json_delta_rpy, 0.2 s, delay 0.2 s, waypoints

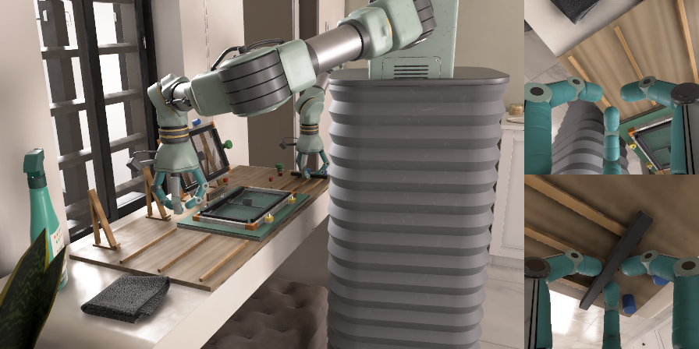R 287 -374 21, 0 0 -100, -26 -97 0, 25, tips 0 -20 133, 18 10 133, -17 10 133. L 487 304 144, 0 0 -100, 97 -25 0, 22, tips 0 19 133, 16 -10 133, -17 -10 133. Base. Camera 114 1224 504, 20 -94 -28, -98 -20 -3

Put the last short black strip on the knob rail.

{"right": {"rotation": {"roll": -0.1, "pitch": 0.0, "yaw": 0.4}, "grip": 0.10, "thumb": {"thumb_x": 0.0, "thumb_y": 5.0, "thumb_z": 0.0}, "index": {"index_x": -4.0, "index_y": -2.0, "index_z": 0.0}, "middle": {"middle_x": 5.9, "middle_y": -3.8, "middle_z": 0.2}}, "left": {"position": {"x": -0.1, "y": 0.3, "z": 0.0}, "rotation": {"roll": 0.0, "pitch": 0.1, "yaw": 0.3}, "thumb": {"thumb_x": 0.0, "thumb_y": -0.1, "thumb_z": 0.0}, "index": {"index_x": 0.1, "index_y": 0.0, "index_z": 0.2}, "middle": {"middle_x": 0.1, "middle_y": 0.0, "middle_z": 0.0}}, "base": {"forward": 0.1, "left": 0.1, "turn_left": 0.0}}
